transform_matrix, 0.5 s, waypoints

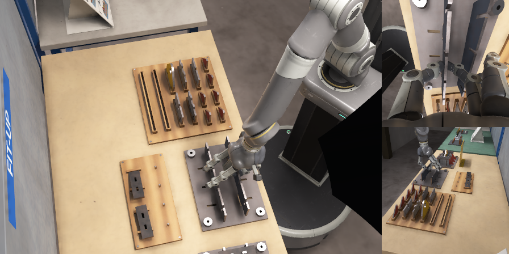R 479 -73 69, 10 -8 -99, 79 -59 13, 0, tips 0 -14 175, 30 102 174, 0 9 177, -30 97 176. Base. Camera 1134 242 1477, -41 -33 -85, -66 75 3
matrix: 0.600 0.794 0.103 0.479 0.800 -0.594 -0.084 -0.073 -0.006 0.133 -0.991 0.069; gripper: 0.000; thumb: 0.000 -0.014 0.175; index: 0.030 0.102 0.174; middle: 0.000 0.009 0.177; ring: -0.030 0.097 0.176
base: 0.000 0.000 0.000

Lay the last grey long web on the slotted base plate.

matrix: 0.599 0.795 0.094 0.479 0.800 -0.596 -0.067 -0.074 0.002 0.115 -0.993 0.065; thumb: 0.000 0.010 0.163; index: 0.030 0.108 0.170; middle: 0.000 -0.025 0.156
